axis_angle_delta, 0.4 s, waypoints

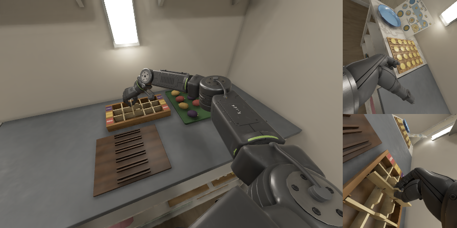R 698 -160 938, 35 -1 -94, 27 96 9, 1, tips 12 32 104, 20 44 106, 5 46 105, -9 36 47, -18 35 43. L 422 606 1056, 69 -67 -25, -50 -71 50, 81, tips 13 10 103, 18 -89 104, 3 -90 105, -11 -90 102, -24 -88 86. Base. Head -33 42. Camera 124 -44 1358, 63 -40 -67, -54 -84 0

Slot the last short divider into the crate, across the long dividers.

right position: -0.1 0.1 -0.3; rotation: 0.24 0.93 0.29 2.1; gripper: 0.0; thumb: 0.3 1.1 -0.4; index: -0.1 -0.6 -0.2; middle: 0.0 -0.5 -0.3; ring: 0.0 -0.1 0.0; little: 0.1 -0.1 0.1
left position: 0.0 0.0 0.0
base: 0.0 0.0 0.0
